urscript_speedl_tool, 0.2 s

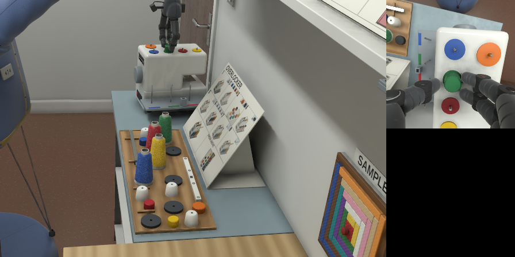R -41 632 1983, 0 100 0, -33 0 94, 32, tips 0 -28 176, 15 27 178, -15 26 177. Base. Camera 905, 3 45 89, 100 -8 0

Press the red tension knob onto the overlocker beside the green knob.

speedl(in_tool([0.002, -0.082, -0.103, 0.00, 0.00, 0.00]), a=5)
rq_move(201)
set_thumb([0.000, 0.000, 0.000])
set_index([0.000, 0.000, 0.000])
set_middle([0.000, 0.004, 0.005])
set_base([0.000, 0.000, 0.00])
